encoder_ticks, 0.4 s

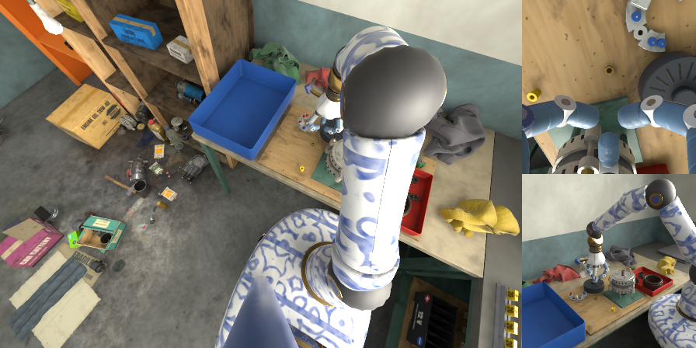R joints -49 30 -31 101 18 54 57, 477 198 131, 0 -1 -100, 70 -71 1, 19, tips 0 -18 133, 15 8 132, -15 9 133. Torso joints 509. Base. Camera -8 180 710, 35 19 -91, 48 -88 0
1486,2394,1695,3194,2251,2667,2692,19,0,-18,133,15,8,132,-15,9,133,509,0,0,2048

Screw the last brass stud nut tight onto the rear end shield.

1582,2442,1824,3215,2225,2565,2316,19,0,-17,133,15,9,133,-16,9,133,509,0,0,2048
